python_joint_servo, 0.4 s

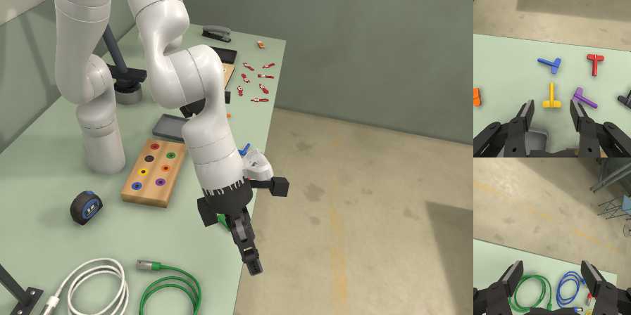R joints -23 19 20 114 -27 17 82, 479 -660 210, 42 -32 -85, 21 -88 44, 85. L joints 81 50 10 81 28 46 84, 350 -205 77, 47 2 -88, 5 -100 0, 56. Camera 442 -947 717, -2 71 -71, 99 11 9
right.servo_j([-0.402, 0.338, 0.350, 1.988, -0.475, 0.302, 1.427])
right.gripper.move(0.085)
left.servo_j([1.407, 0.879, 0.180, 1.413, 0.481, 0.803, 1.466])
left.gripper.move(0.056)

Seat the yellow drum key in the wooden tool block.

right.servo_j([-0.400, 0.337, 0.351, 1.988, -0.473, 0.303, 1.426])
left.servo_j([1.407, 0.893, 0.182, 1.420, 0.484, 0.781, 1.454])
